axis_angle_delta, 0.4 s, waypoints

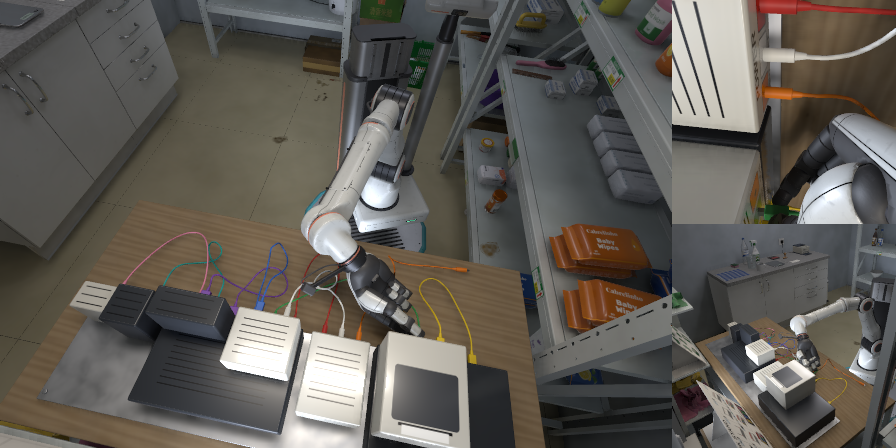R 700 -187 108, 83 56 0, -11 16 -98, 0, tips 17 55 176, 23 82 178, 9 64 89, -14 61 79, -31 59 72. Base. Camera 854 -434 810, -54 18 -82, 24 97 5

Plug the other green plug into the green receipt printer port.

position: 0.2 -0.1 0.2; rotation: 0.67 0.74 0.00 2.8; thumb: 0.6 2.0 -0.7; index: 0.3 -2.1 -0.8; middle: 0.0 0.0 0.0; ring: 0.0 0.0 0.0; little: 0.1 -0.1 0.1
base: 0.0 0.0 0.0
